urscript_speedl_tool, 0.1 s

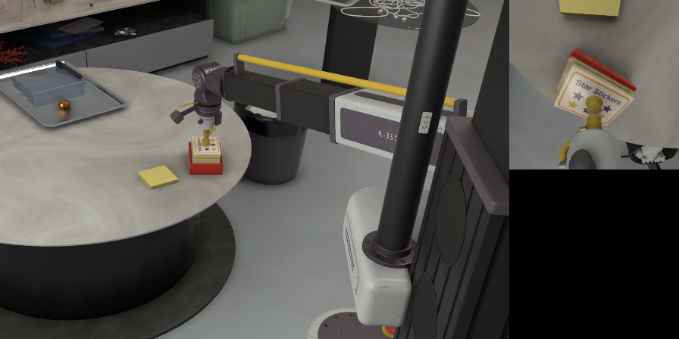R -63 878 1552, 0 100 0, -77 0 63, 40. Camera 935, 4 52 85, 100 -7 0

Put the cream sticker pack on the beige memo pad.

speedl(in_tool([0.040, 0.009, -0.080, 0.00, 0.00, 0.00]), a=5)
rq_move(0)
